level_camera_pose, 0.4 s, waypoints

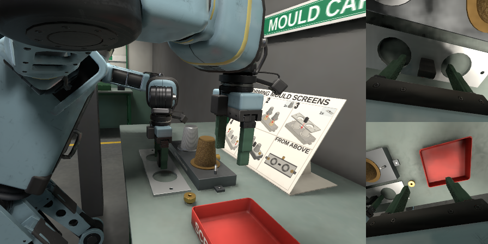R 104 152 414, 0 100 0, 30 0 -95, 82. L -64 286 668, 1 100 0, 31 0 -95, 92. Base. Camera 318, 1 23 97, 100 -4 0
R526538353500600500530500405082 L484571417501600500531500405092 B500500500

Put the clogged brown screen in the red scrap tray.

R526538357500600500531500405082 L484565417501600500530500405092
